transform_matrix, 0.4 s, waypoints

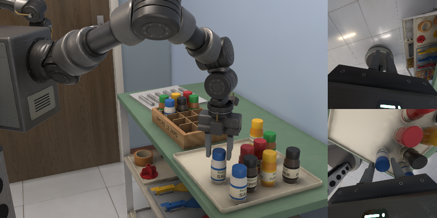R 126 -689 876, 0 0 -100, -2 -100 0, 46. L 526 168 931, 0 0 -100, 19 -98 0, 16. Base. Camera -790 -868 1375, 87 32 -36, 34 -94 -2
right matrix: 1.000 -0.018 -0.001 0.126 -0.018 -1.000 -0.001 -0.689 -0.001 0.001 -1.000 0.876; gripper: 0.046
left matrix: 0.982 0.189 0.003 0.526 0.189 -0.982 -0.002 0.168 0.002 0.002 -1.000 0.931; gripper: 0.016
base: 0.000 0.000 0.000

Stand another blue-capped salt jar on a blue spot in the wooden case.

right matrix: 1.000 -0.018 -0.001 0.127 -0.018 -1.000 -0.001 -0.689 -0.001 0.001 -1.000 0.878; gripper: 0.031
